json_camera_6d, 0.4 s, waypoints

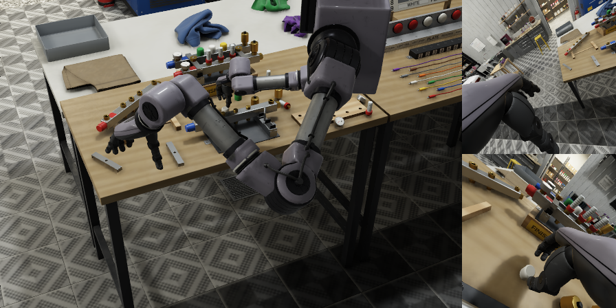R -24 -207 2343, 0 78 62, -41 -57 72, 42, tips 15 18 124, 23 76 126, 5 75 125, -11 40 66, -27 38 59. L -211 2 1432, 1 79 62, 75 40 -52, 96, tips 15 12 123, 26 -105 124, 5 -106 125, -16 -106 122, -40 -102 103. Base. Camera 1335, -1 -79 -61
{"right": {"position": [-0.024, -0.207, 2.343], "rotation": [-0.914, 0.253, -0.318, -0.406, -0.569, 0.715], "gripper": 0.042, "thumb": [0.015, 0.018, 0.124], "index": [0.023, 0.076, 0.126], "middle": [0.005, 0.075, 0.125], "ring": [-0.011, 0.040, 0.066], "little": [-0.027, 0.038, 0.059]}, "left": {"position": [-0.211, 0.002, 1.432], "rotation": [0.656, -0.469, 0.591, 0.754, 0.399, -0.522], "gripper": 0.096, "thumb": [0.015, 0.012, 0.123], "index": [0.026, -0.105, 0.124], "middle": [0.005, -0.106, 0.125], "ring": [-0.016, -0.106, 0.122], "little": [-0.040, -0.102, 0.103]}, "base": [0.000, 0.000, 0.000]}

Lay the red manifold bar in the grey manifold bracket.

{"right": {"position": [-0.025, -0.206, 2.343], "rotation": [-0.914, 0.252, -0.318, -0.406, -0.569, 0.715], "gripper": 0.042, "thumb": [0.015, 0.019, 0.124], "index": [0.023, 0.076, 0.126], "middle": [0.005, 0.074, 0.125], "ring": [-0.011, 0.040, 0.066], "little": [-0.027, 0.038, 0.059]}, "left": {"position": [-0.212, 0.001, 1.432], "rotation": [0.656, -0.468, 0.592, 0.754, 0.399, -0.521], "gripper": 0.096, "thumb": [0.015, 0.012, 0.123], "index": [0.026, -0.105, 0.124], "middle": [0.005, -0.106, 0.125], "ring": [-0.016, -0.106, 0.122], "little": [-0.040, -0.102, 0.103]}, "base": [0.060, 0.018, 0.002]}
